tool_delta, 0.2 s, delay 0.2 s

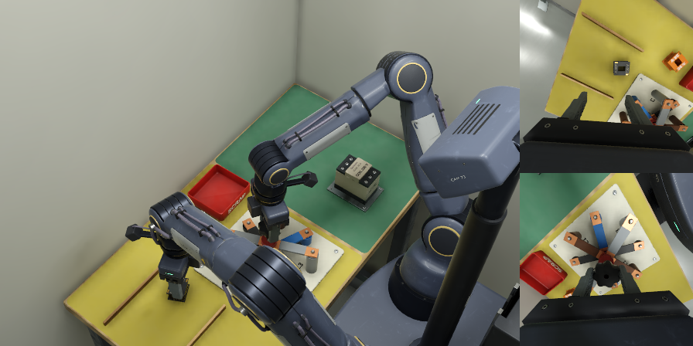R 14 1318 896, 0 100 0, 34 0 -94, 45. L -164 1303 762, 0 100 0, 26 0 97, 70. Base. Camera 1458, 0 78 62, 100 1 0

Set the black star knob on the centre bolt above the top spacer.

R500500503500500500491 L500500500500500500500 B500500500
